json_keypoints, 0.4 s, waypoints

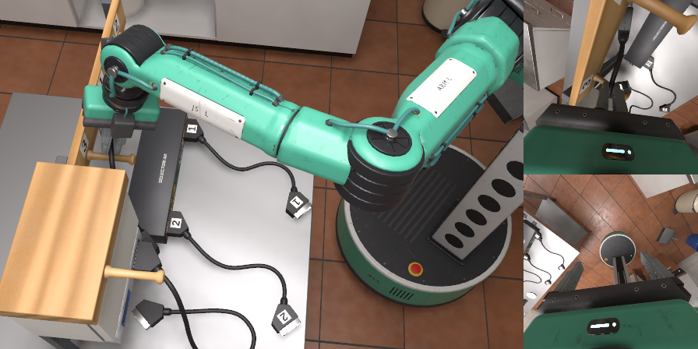R 501 25 548, 0 0 -100, 0 -100 0, 110. L 447 800 355, 13 33 -94, -59 -73 -34, 8. Camera -38 1026 1209, 27 -37 -89, -76 -65 4
{"right": {"points": [500.9, 25.1, 667.9, 500.6, 89.8, 547.7, 500.6, -40.2, 548.0]}, "left": {"points": [432.2, 761.0, 467.2, 438.9, 790.1, 350.1, 455.6, 810.6, 359.5]}}

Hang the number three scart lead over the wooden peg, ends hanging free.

{"right": {"points": [501.4, 25.2, 667.9, 501.2, 90.0, 547.8, 501.2, -40.0, 548.0]}, "left": {"points": [432.9, 762.0, 467.7, 435.2, 785.4, 348.1, 460.6, 816.7, 362.4]}}
